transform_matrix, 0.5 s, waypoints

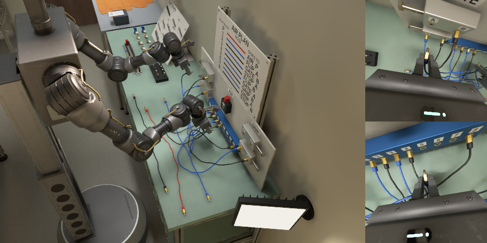R 629 -153 86, 40 -3 -92, -7 -100 1, 12. L 648 146 229, 40 -2 -91, -6 -100 0, 12. Base. Camera 119 -1053 1177, 27 65 -71, 92 -38 0
right matrix: 0.913 -0.070 0.402 0.629 -0.061 -0.998 -0.034 -0.153 0.403 0.007 -0.915 0.086; gripper: 0.012
left matrix: 0.913 -0.061 0.404 0.648 -0.056 -0.998 -0.023 0.146 0.404 -0.001 -0.915 0.229; gripper: 0.012
base: 0.000 0.000 0.000

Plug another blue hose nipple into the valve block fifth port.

right matrix: 0.910 -0.071 0.409 0.658 -0.061 -0.997 -0.037 -0.157 0.410 0.009 -0.912 0.068; gripper: 0.000
left matrix: 0.910 -0.062 0.410 0.678 -0.058 -0.998 -0.021 0.144 0.411 -0.005 -0.912 0.226; gripper: 0.000
